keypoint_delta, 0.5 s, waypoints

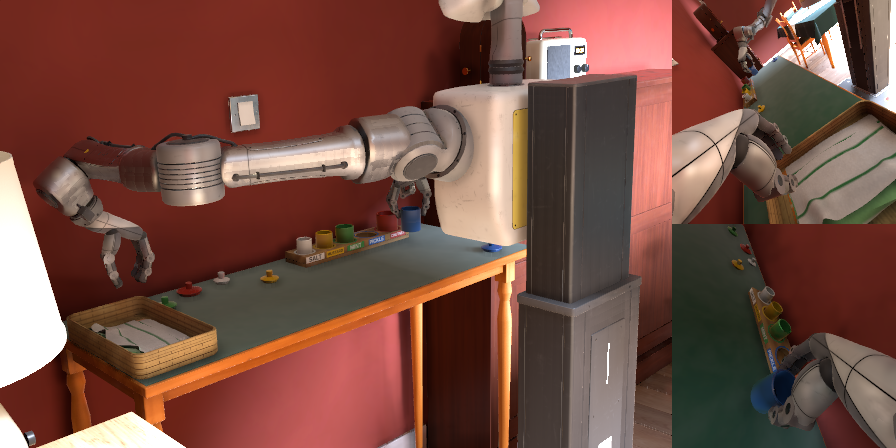R 178 500 2105, 2 98 18, -99 0 11, 48, tips 13 18 134, 26 82 135, 7 82 135, -12 47 60. L -431 469 1513, 0 100 0, -75 0 -67, 32, tips 15 -27 134, 25 -75 135, 6 -75 135, -11 -76 132. Base. Camera 596, -1 24 97, 100 4 0

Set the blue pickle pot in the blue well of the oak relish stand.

R409499511484501502513500498t500518497i499491498m500491497r500499500 L500500500496500497503500503t500500500i500501500m500501500r500501500 B500500500
